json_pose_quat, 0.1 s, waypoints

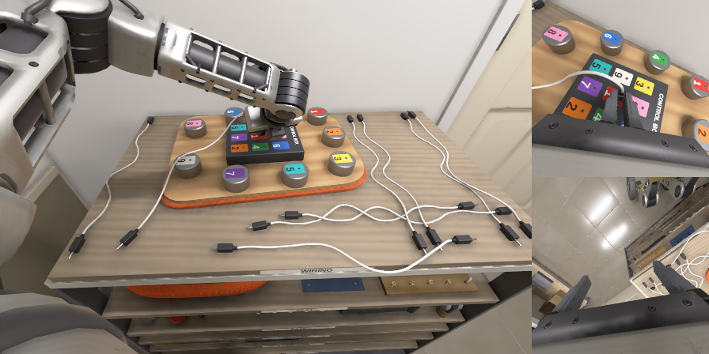R 341 -381 292, 0 0 -100, 0 100 0, 110. L 575 269 98, 51 48 -71, 69 -72 0, 12. Base. Head 26 43. Camera 113 36 424, 65 32 -69, 44 -90 0
{"right": {"position": [0.341, -0.381, 0.292], "rotation": [0.001, 0.000, 1.000, 0.000], "gripper": 0.110}, "left": {"position": [0.575, 0.269, 0.098], "rotation": [0.139, -0.860, -0.344, -0.351], "gripper": 0.012}, "base": [0.000, 0.000, 0.000], "head": [0.454, 0.759]}

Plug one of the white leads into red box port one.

{"right": {"position": [0.343, -0.381, 0.292], "rotation": [0.000, 0.000, 1.000, 0.000]}, "left": {"position": [0.576, 0.270, 0.081], "rotation": [0.131, -0.866, -0.344, -0.337], "gripper": 0.000}, "head": [0.447, 0.759]}
